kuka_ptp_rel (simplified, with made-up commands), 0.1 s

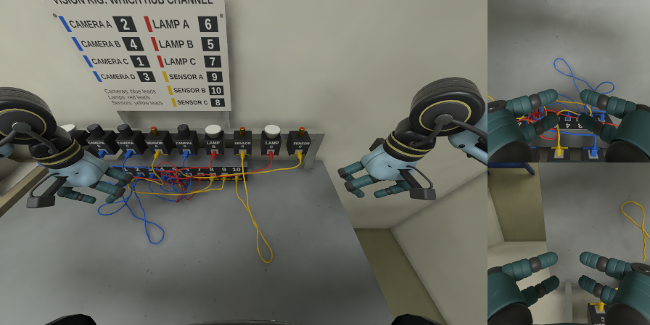R joints 86 79 -67 129 -77 106 142, 353 -288 235, 0 1 -100, 0 100 1, 25, tips 19 -21 109, 19 21 109, -19 21 109, -19 -20 109. L joints 89 88 -72 129 -78 104 134, 344 328 226, -1 0 -100, -1 100 0, 25, tips 19 21 109, 19 -21 109, -19 -21 109, -19 21 109. Torso joints 733. Base. Head 0 47. Camera 132 0 573, 68 0 -73, 0 -100 0

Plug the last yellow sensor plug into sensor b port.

L: PTP_REL {A1 -0.64, A2 2.98, A3 -0.02, A4 -1.87, A5 -0.76, A6 -0.23, A7 -1.32}
L: GRIP(25.4)
